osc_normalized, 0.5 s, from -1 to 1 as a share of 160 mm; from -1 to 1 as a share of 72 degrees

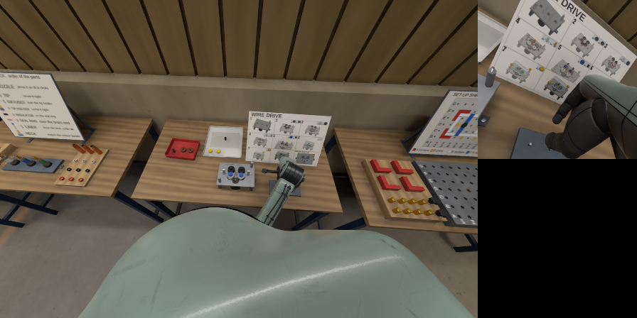R 358 -401 148, 0 1 -100, 69 -73 -1, 8, tips 19 37 149, 21 75 150, 8 53 90, -13 48 80. Base. Head -26 56. Camera 94 -32 888, 50 -25 -83, -44 -90 0

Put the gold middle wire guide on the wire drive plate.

[-0.324, -0.528, -0.195, -0.004, -0.004, 0.181, 0.86, 0.000, 0.000, 0.000, 0.000, 0.000, 0.000, 0.000, 0.000, 0.000, 0.000, 0.000, 0.000, 0.000, 0.000, 0.000, 0.000, 0.000]
